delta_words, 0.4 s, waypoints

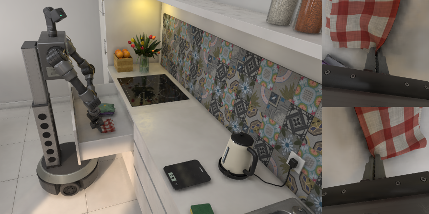R -473 1297 1769, 24 95 20, 89 -30 35, 2. L -534 1298 1942, 31 95 2, -89 29 -34, 4. Base. Camera 1323, 3 50 87, 100 -6 0

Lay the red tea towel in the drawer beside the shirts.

R left 6 up 1 near 3 tipnear 1 tipleft 3 open 21 L left 7 up 1 near 2 tipnear 1 tipleft 3 open 19 B500500500
